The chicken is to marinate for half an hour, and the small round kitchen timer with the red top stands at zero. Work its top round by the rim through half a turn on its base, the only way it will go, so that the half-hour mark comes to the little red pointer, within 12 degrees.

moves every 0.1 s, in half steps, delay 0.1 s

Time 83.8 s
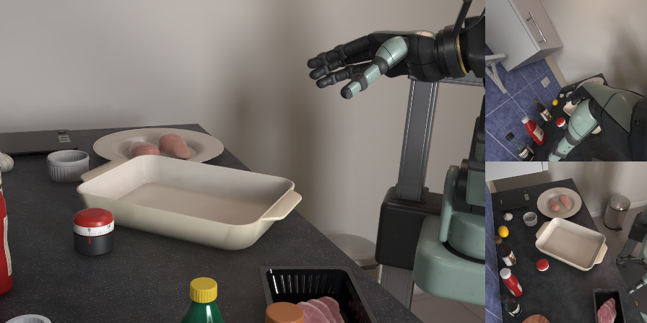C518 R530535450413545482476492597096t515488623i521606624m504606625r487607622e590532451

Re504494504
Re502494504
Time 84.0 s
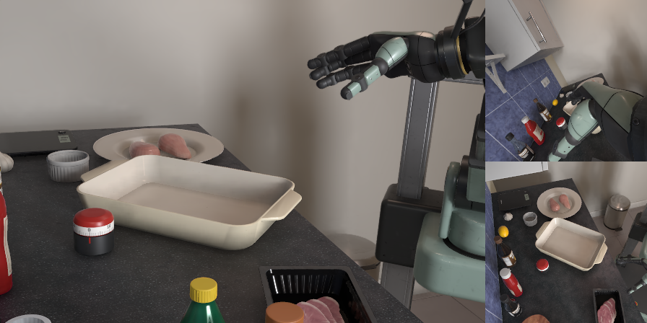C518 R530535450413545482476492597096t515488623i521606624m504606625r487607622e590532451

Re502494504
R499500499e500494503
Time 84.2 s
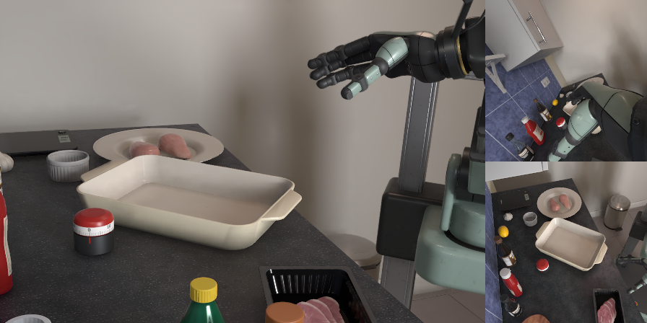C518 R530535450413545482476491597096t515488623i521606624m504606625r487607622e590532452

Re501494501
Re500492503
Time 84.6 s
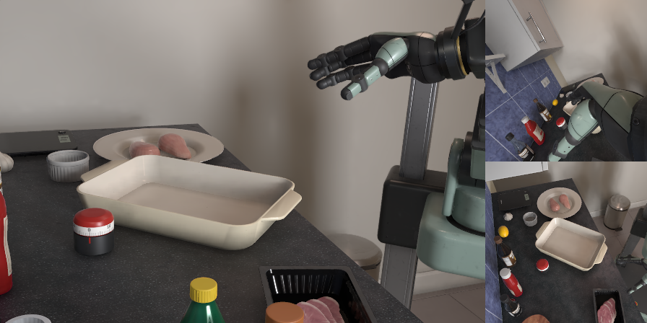C518 R530535450413545482476491597096t515488623i521606624m504606625r487607622e591531452

R499498499e500492503
Re501492501
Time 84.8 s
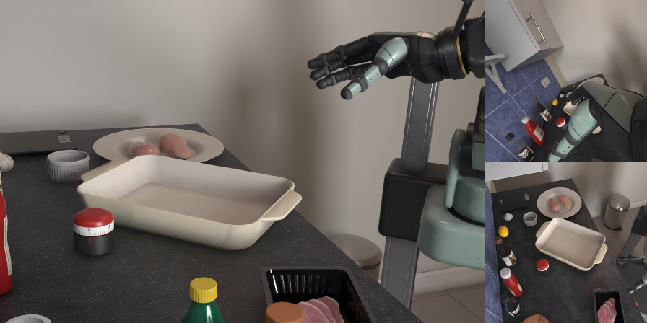C518 R530535450413545482476491597096t515488623i521606624m504606625r487607622e591530453

hold
Re500496500
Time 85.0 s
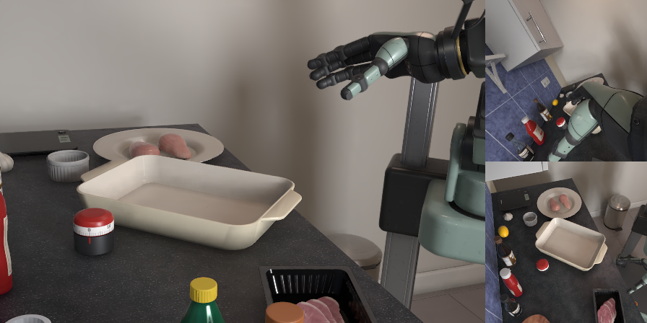C518 R530535450413545482476491597096t515488623i521606624m504606625r487607622e591530453

hold
hold
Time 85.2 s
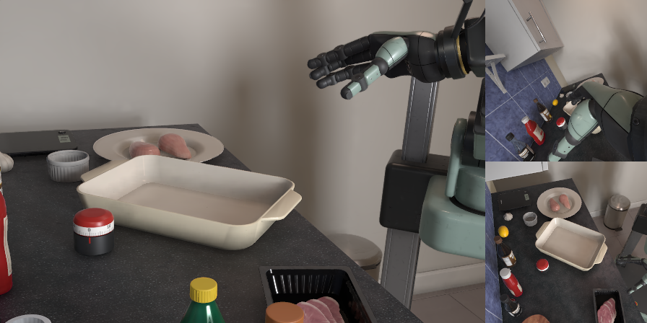C518 R530535450413545482476491597096t515488623i521606624m504606625r487607622e591529453

hold
hold
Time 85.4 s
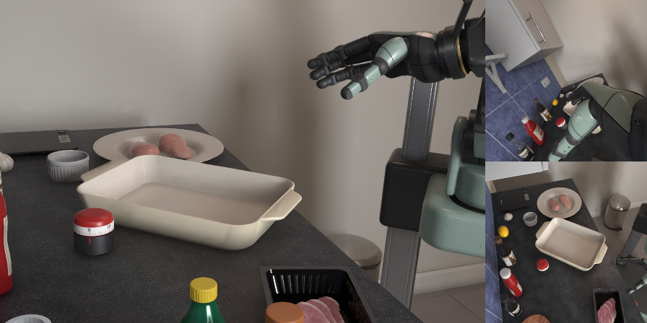C518 R530535450413545482476491597096t515488623i521606624m504606625r487607622e591529453

R492500506504492498500
R482504511508480494500
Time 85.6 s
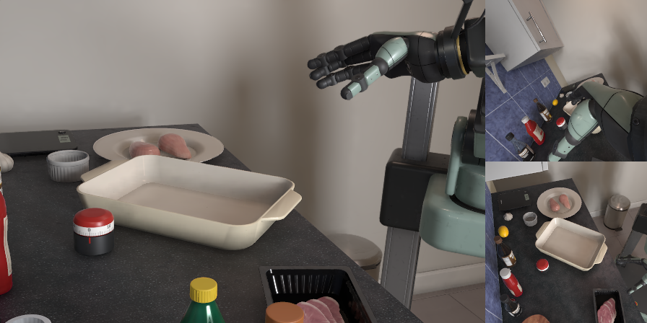C518 R530535450413545482476491597096t515488623i521606624m504606625r487607622e591529453

R470508518517466491500
R459512525525452490500
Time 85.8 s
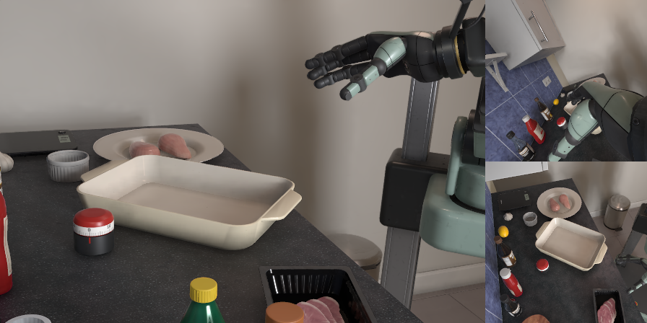C518 R529536450414547480472490596096t515488623i521606624m504606625r487607622e590529455

R446518532534442493500
R437522540541434497500
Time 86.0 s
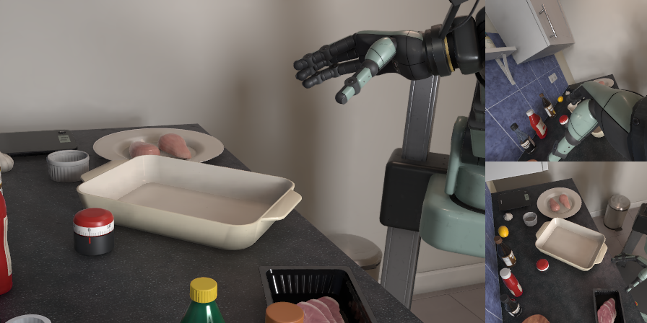C518 R526537452418551473460486591096t515488623i521606624m504606625r487607622e589530461

R430528542547430502500
R426532543553430507500
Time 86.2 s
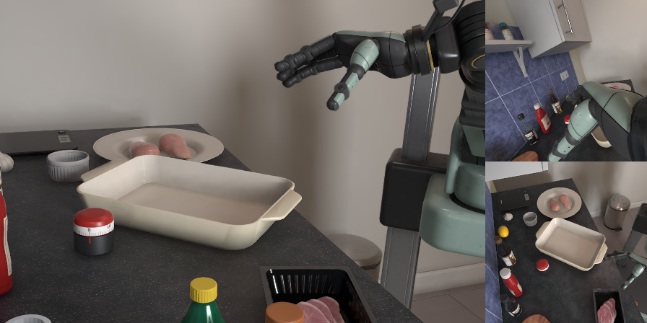C518 R521539454425556464444477580096t515488623i521606624m504606625r487607622e586532471

R421536542556434513500
R417538544558440520500
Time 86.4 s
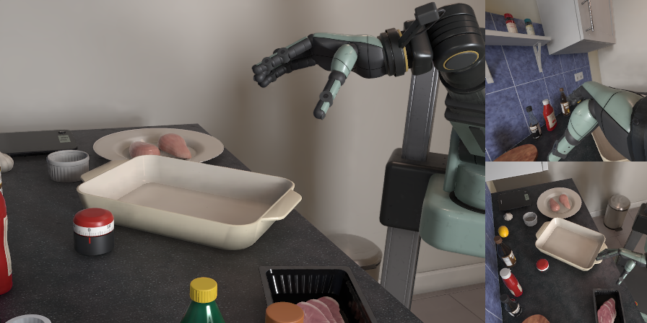C518 R515542458433561458430466563096t515488623i521606624m504606625r487607622e582535481

R414540544559446524500
R414544544559452527500
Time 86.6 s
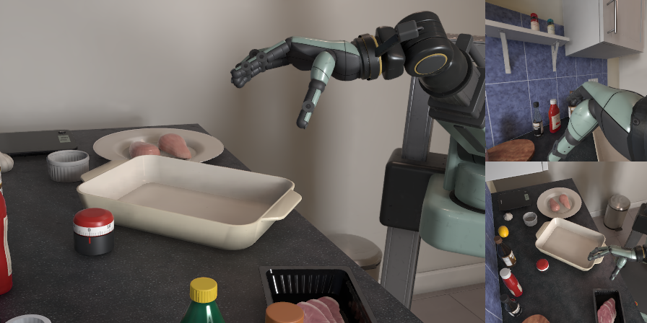C518 R509545461438565456422454543096t515488623i521606624m504606625r487607622e577539490

R417546544559458527500
R420548544557464527500
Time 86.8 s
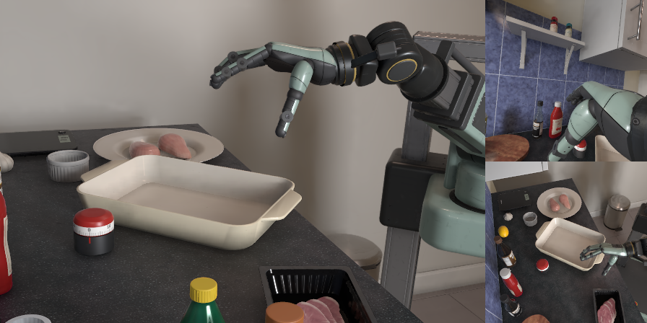C518 R502549465440568459421443522096t515488623i521606624m504606625r487607622e571543497

R422548545556472524500
R423548543553476521500
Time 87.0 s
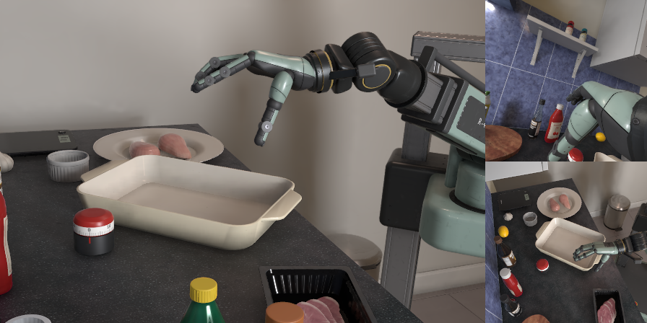C518 R495553469439570464424435503096t515488623i521606624m504606625r487607622e565546502

R421550542555480517500
R423552541557480511500
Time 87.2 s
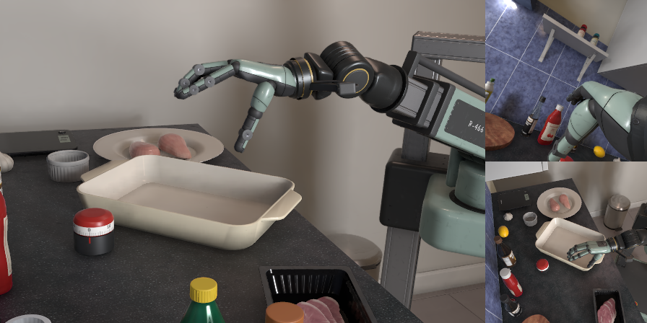C518 R489557473437571470429431487096t515488623i521606624m504606625r487607622e560549506

R421554539557480506500
R423554538558476501500
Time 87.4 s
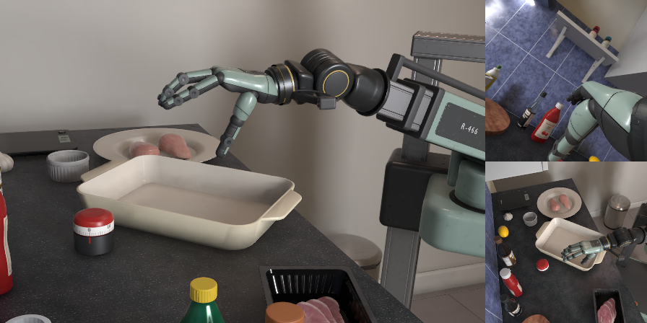C518 R482562477435573478433432472096t515488623i521606624m504606625r487607622e554551509

R423554538559472497500
R423556538561466493500
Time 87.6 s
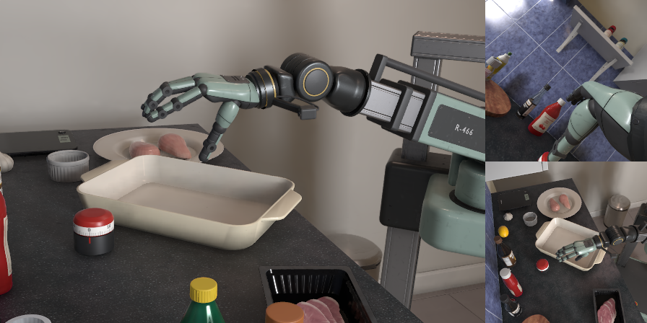C518 R476566480436575486435437457096t515488623i521606624m504606625r487607622e547552511

R423556538558460490500
R423558538555452487500
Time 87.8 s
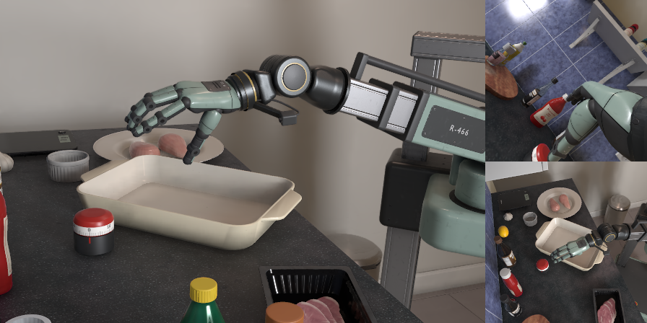C518 R469571484438578494439447441096t515488623i521606624m504606625r487607622e538552514

R424558539552442488500
R426556541546432488500
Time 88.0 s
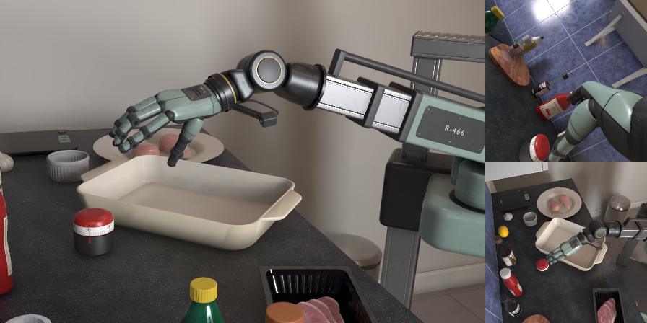C518 R463576487441581499445460427096t515488623i521606624m504606625r487607622e529551517

R433552539536430490500
R439548534526430492500
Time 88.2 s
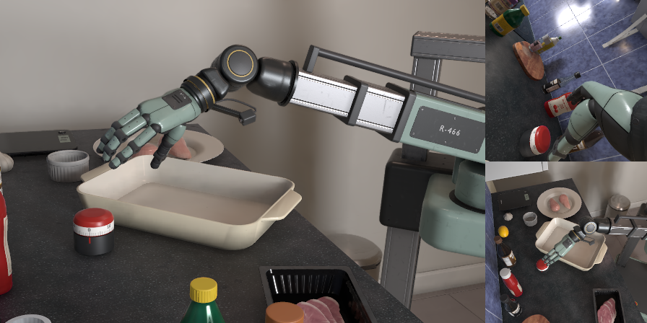C518 R457581491445583500459473413096t515488623i521606624m504606625r487607622e517551522

R449540529517438496500
R460532523511448499500
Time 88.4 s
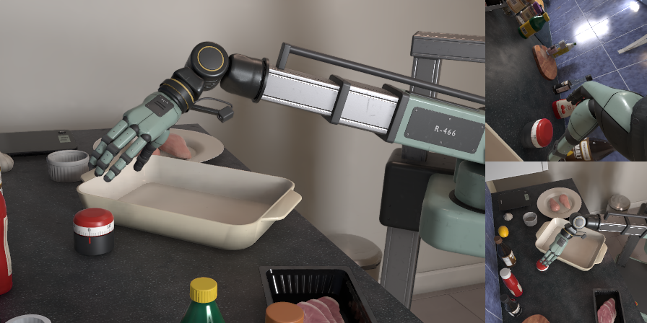C518 R452586494447585497477482404096t515488623i521606624m504606625r487607622e506551527

R471524517504462501500
R482516511503474500500
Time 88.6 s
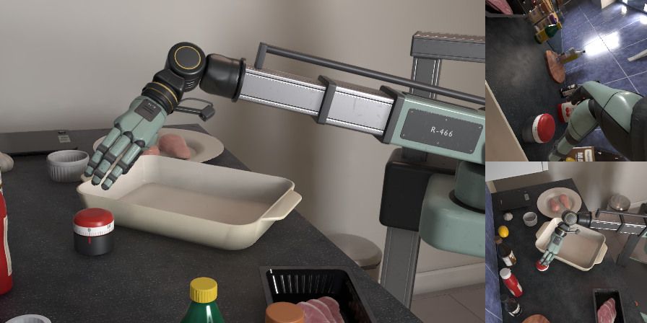C518 R448589496449585491493486401096t515488623i521606624m504606625r487607622e497553531

R490508505500486500500
hold
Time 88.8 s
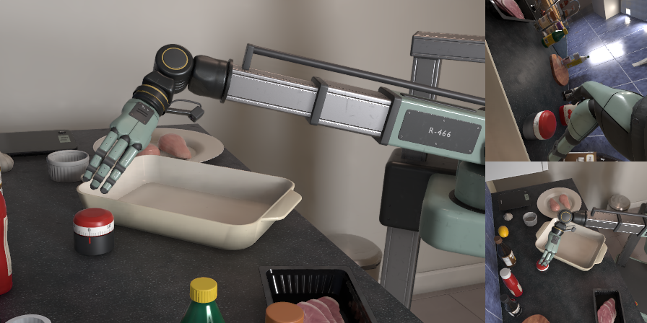C518 R446591497449585487502486401096t515488623i521606624m504606625r487607622e492554533

R500500500500498500500
hold
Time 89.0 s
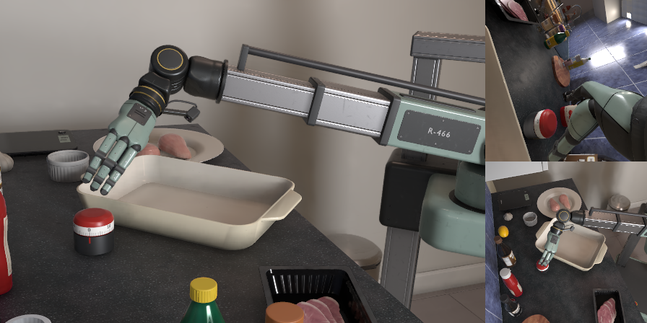C518 R446591497450585486505486401096t515488623i521606624m504606625r487607622e491554534

hold
hold
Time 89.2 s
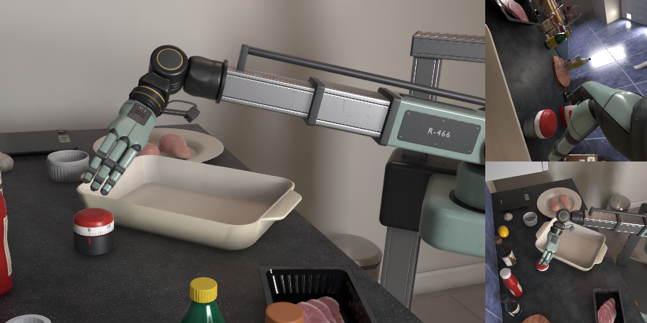C518 R446591497450585485505486401096t515488623i521606624m504606625r487607622e491554534

hold
R500498497
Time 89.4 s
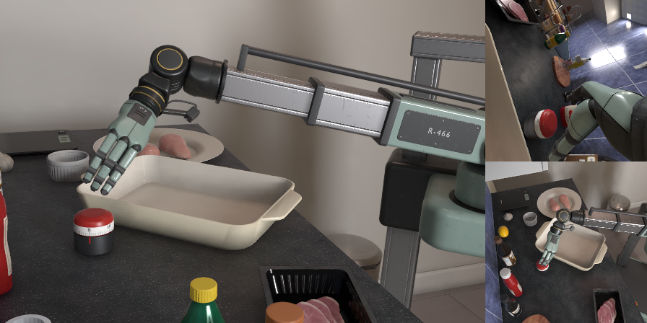C518 R446591497450585486505486401096t515488623i521606624m504606625r487607622e491554534

hold
R501498496
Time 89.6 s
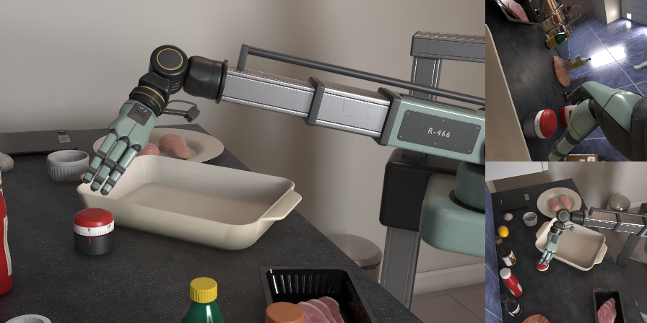C518 R446591497450585486505486401096t515488623i521606624m504606625r487607622e491554534

hold
hold
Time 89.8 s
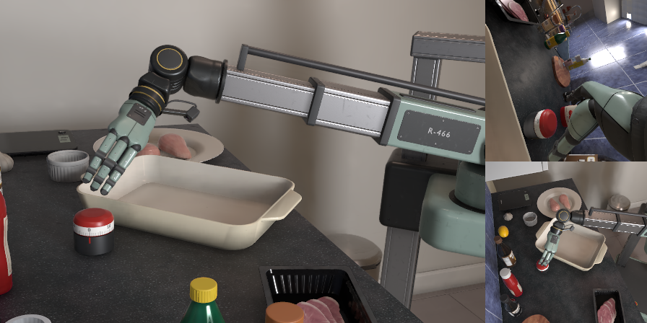C518 R446591497450585486505486401096t515488623i521606624m504606625r487607622e491554534

hold
R495502493502500491500t500502501i500499501m500498500r500498500
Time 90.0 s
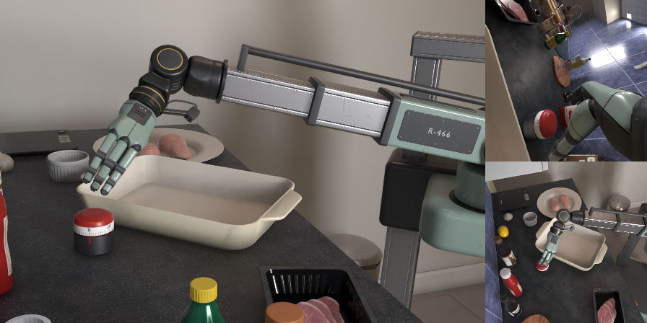C518 R446591497450585486505486401096t515488623i521606624m504606625r487607622e491554534

R491506489506500481500t500505501i500495501m500495500r500495500
R487510485510500471500t500508501i500493501m500492500r500492500
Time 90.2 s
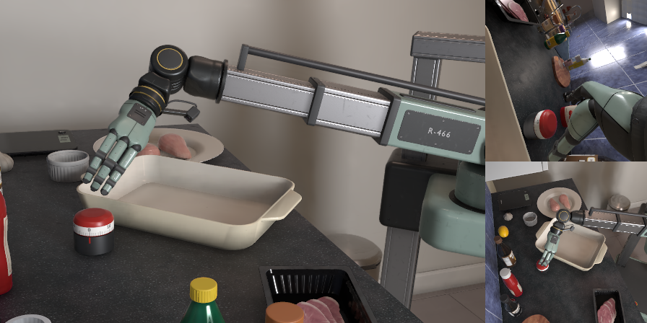C518 R446591497451586486505486401096t515488623i521605624m504606625r488606622e491554534

R484514482511500464500t500507501i500493501m500490500r500490500
R484518482511500461500t500506500i500495500m500495500r500495500
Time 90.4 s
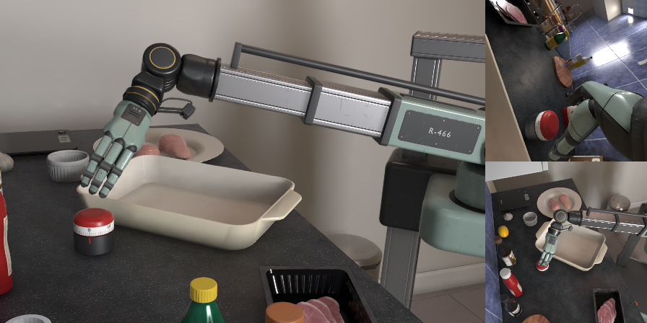C518 R445592496457589488504488401093t515493624i521601625m504602625r488602622e487553532

R484522482512500460500t500502500m499500500r500496500
R485524484512500460500t500510501i500495501m500498500
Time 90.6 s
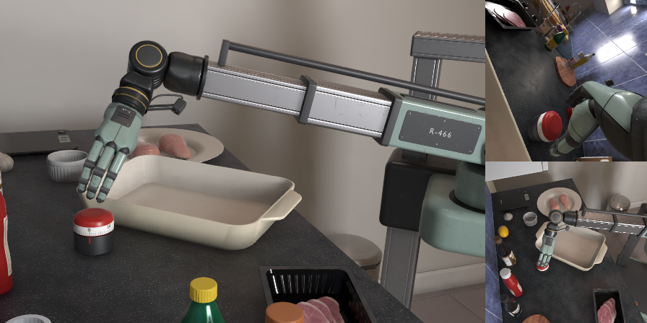C518 R444594495467594491503491400084t515497625i521597626m504596625r488596622e481552530

R485524484512500460500t500501500i500499500m500498500r500499500
R487524488511500461500t500506500i500497500
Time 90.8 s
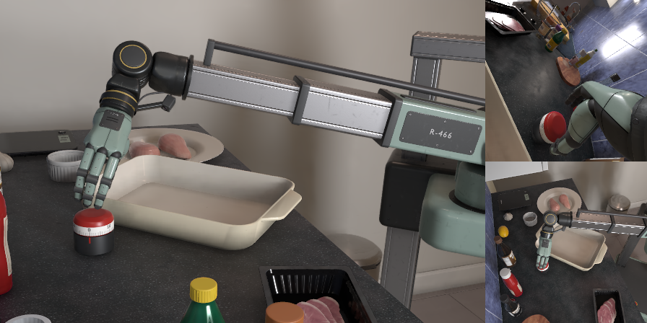C518 R443596494478597494502494400081t515499625i521595626m504597625r488595622e474552527

R490524491510500466500t500512500i500493500m500497500r500499500
R493526493507500477500t500499500i500499500m500498500
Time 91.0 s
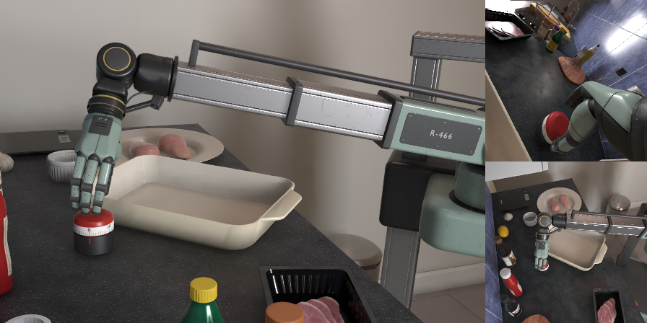C518 R442599493490599497502497400077t515502625i521593626m504595625r488595622e468552525

R498530496t500503500i500498500m500497500r500496500
R500530497t500495499m500497500
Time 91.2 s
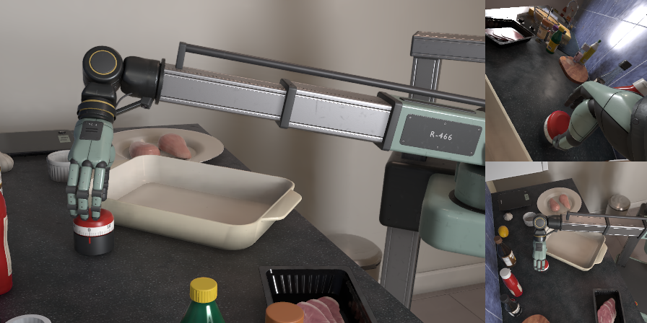C518 R442601492498600499502499400067t515509625i521589626m504593625r488594622e463554523

R501526499i500500499m500498500r500499500
R500518497t500501500i500498500m500496500r500497500
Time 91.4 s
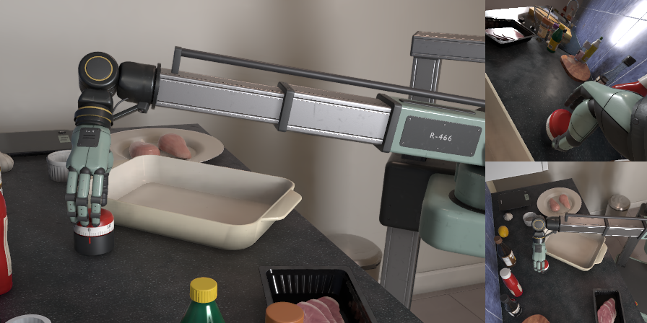C518 R442604492500600500502500400069t515507625i521590626m504592625r488592622e462556523

R501512499t500505500i500496500m500495500r500495500
Ri500495500m500495500
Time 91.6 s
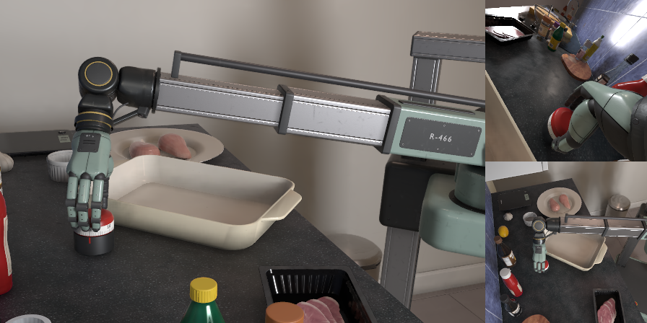C518 R442605492500600500502500400070t515505624i521589625m504590625r488591622e462558523

R501502499t500504500i500496500m500495500r500495500
Rt500499500i500495500m501500500r500495500
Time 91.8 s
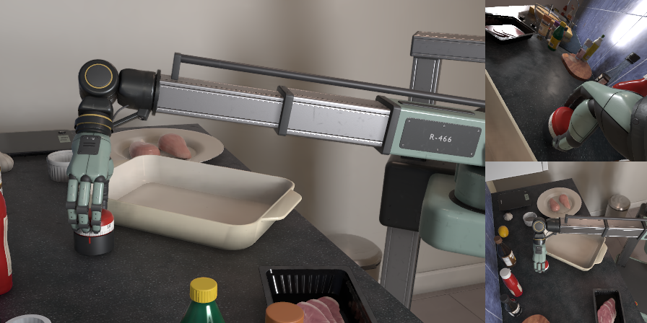C518 R442606492500600500502500400063t515508624i521586625m504587625r488587622e462558523

Rt500506500i500496500m500498500r500495500
Rt501523497i500488499m500494499
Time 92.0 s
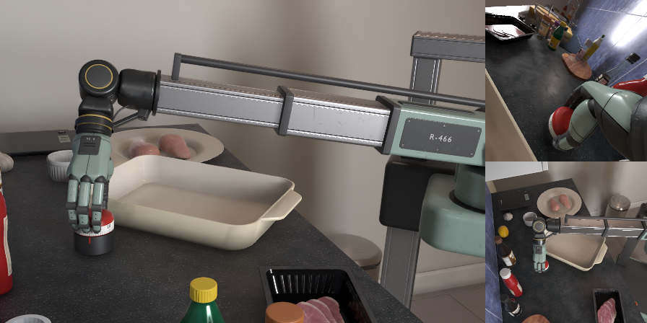C518 R442606492500600500502500400063t515508624i521585625m504587625r488584622e462558523

Rt503539492i499481498m500489499
Rt503542490i499477497m500487498
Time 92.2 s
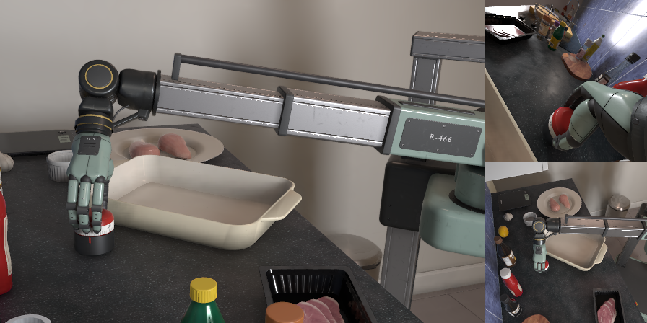C518 R442606492500600500502500400060t515509624i521584625m504586625r488582622e462558523

Rt503542489i499475496m500484498r500494499
Rm501483497
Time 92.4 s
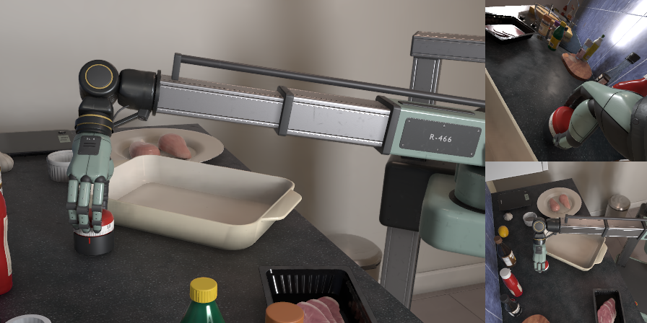C518 R442606492500600500502500400058t516512624i521584625m504587625r488582622e462558523

hold
Rm501484497r500494500
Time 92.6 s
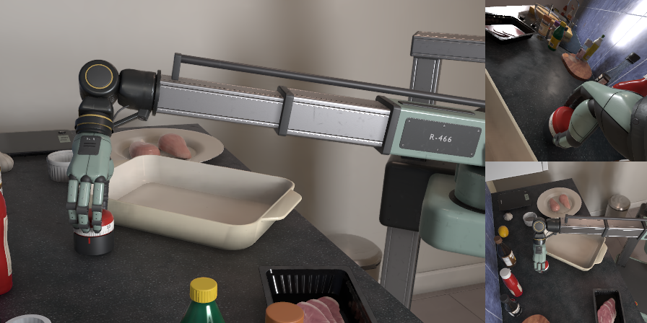C518 R442606492500600500502500400058t516512625i521583625m503586625r487581621e462558523

hold
hold
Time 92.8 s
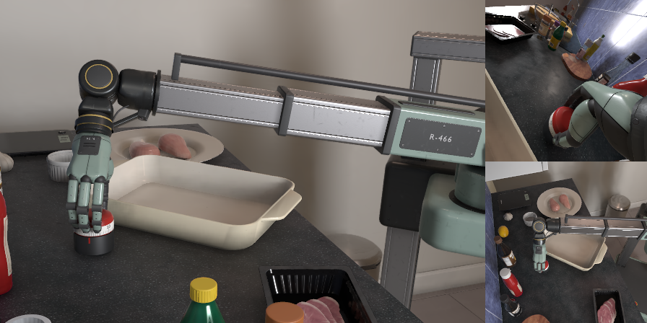C518 R442606492500600500502500400058t516512625i521583625m504586625r487580621e462558523

R501508499
R501518499
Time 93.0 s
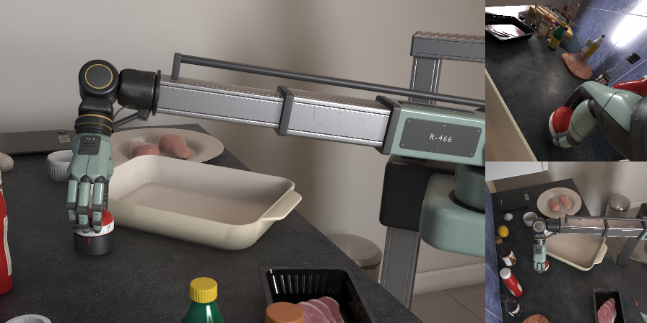C518 R442606492500600500502500400058t516512625i521583625m503586625r487580622e462558523

R501524499t501542488r501494499
R500526497500502500500
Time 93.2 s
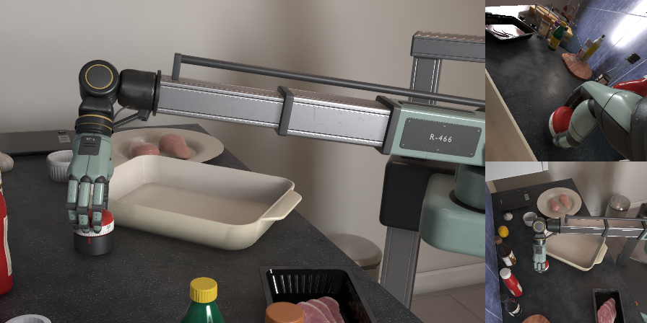C518 R442606492499600500502500400058t516512625i521583625m503586625r487580622e462559523

R500526497501508499500t503542488m501485498
R500526497501518499500
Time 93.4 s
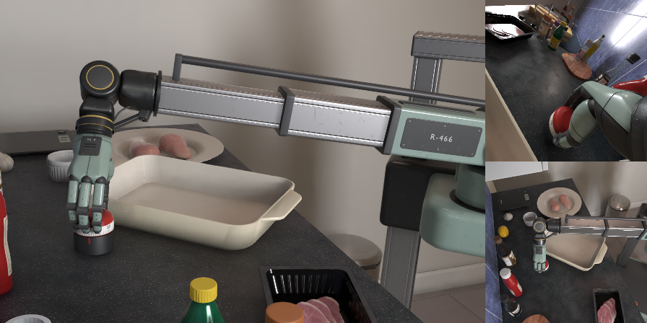C518 R442607492499600500501500400058t516511624i521583625m503586625r487580621e462559523

R500526497500534497500
R498526496500548497500
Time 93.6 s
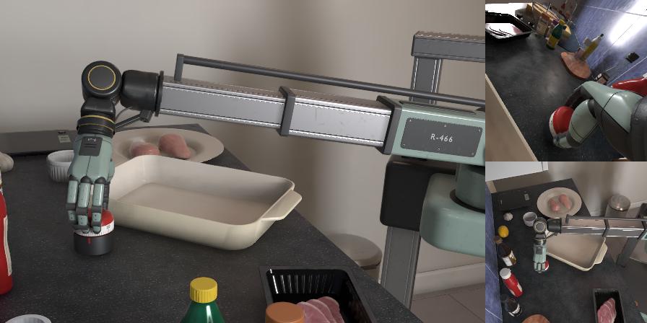C518 R442607492499600500498500400058t516511624i521583625m503586625r487580621e463559523

R500526494500564497500
R498526493501578499500
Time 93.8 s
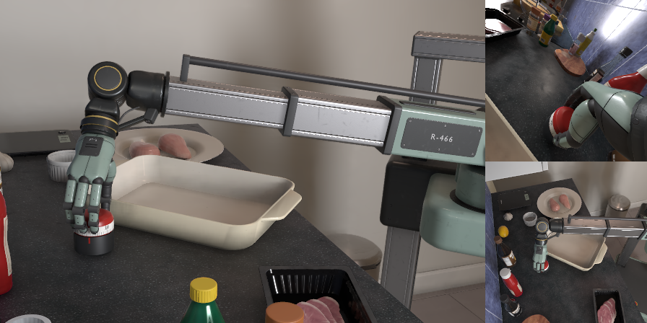C518 R442607492499600500486500401058t516511624i521583625m503586625r487580621e466559523

R498526493501586499500
R498526493500590500500
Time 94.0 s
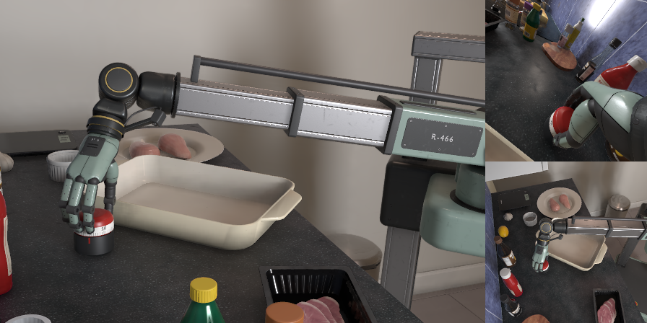C518 R442607491500600500466500406058t516511624i521583625m503586625r487580621e472559522

R497526494500590500500
R497526494500590500500
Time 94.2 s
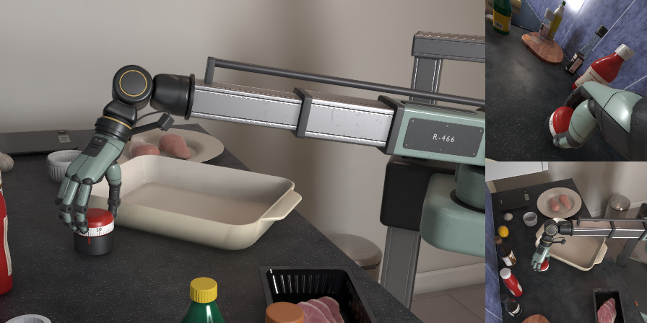C518 R442607491500600500443500418058t516511624i521583625m503586625r487580621e478560520

R494526495500590500500
R494526495500590500500
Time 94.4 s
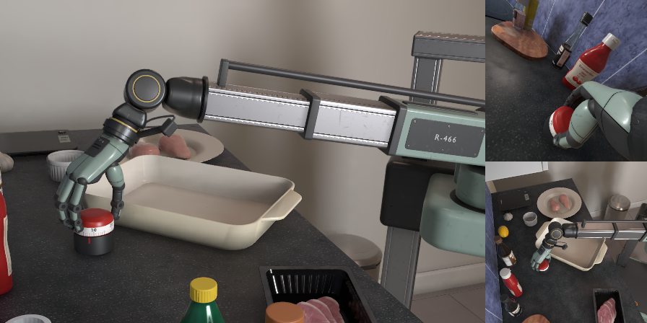C518 R441607491499600500424500435058t516511624i521583625m503586625r487580621e484560516

R494526495500590500500
R494526495499592499500
